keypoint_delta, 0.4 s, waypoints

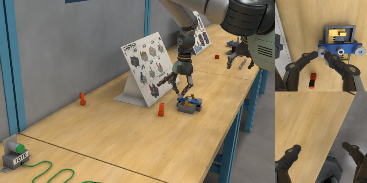R 536 475 1575, -1 92 39, 100 0 3, 89, tips 0 -54 146, 23 103 129, 0 53 147, -23 102 129. L 216 542 1375, -2 100 1, 85 2 -53, 12, tips 0 15 146, 23 -103 129, 0 -14 148, -23 -103 129. Base. Camera 619, 1 37 93, 100 -4 0

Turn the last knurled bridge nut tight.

R500500500495499500504499500t500500500i500499500m500500500r500500500 L501495499499500518500500480t500497499i500500500m500503498r500500500 B500500500
